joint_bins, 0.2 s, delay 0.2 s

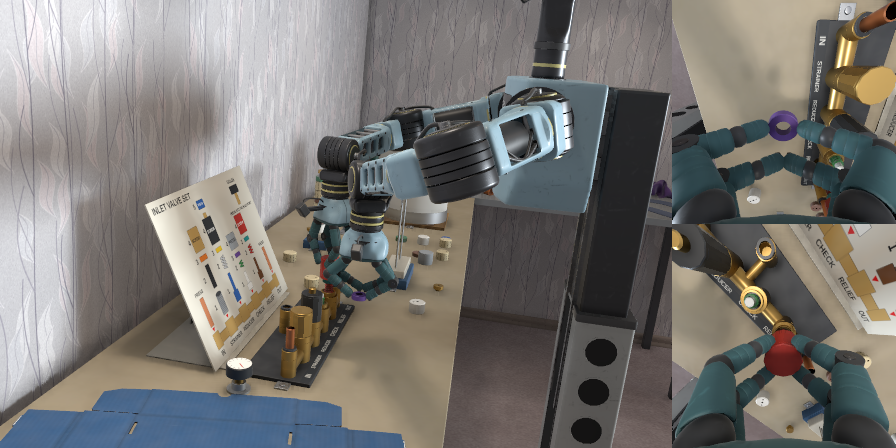R joints 75 3 -90 79 -105 85 -63, 435 69 935, 0 1 -100, 77 -64 0, 16, tips 19 -16 130, 19 15 130, -19 15 129, -19 -16 129. L joints 77 70 -101 131 -109 76 64, 340 231 921, 0 0 -100, 100 -1 0, 23, tips 19 19 109, 19 -20 109, -19 -7 108, -19 7 108. Torso joints 770. Base. Camera 165 1326 1348, 20 -95 -25, -97 -22 7

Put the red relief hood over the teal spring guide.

127 128 127 126 127 126 127 0 128 128 128 128 129 128 128 129 128 128 128 128 128 128 128 128 128 128 128 18 128 128 128 128 128 128 128 128 128 128 128 128 128 128 128 128
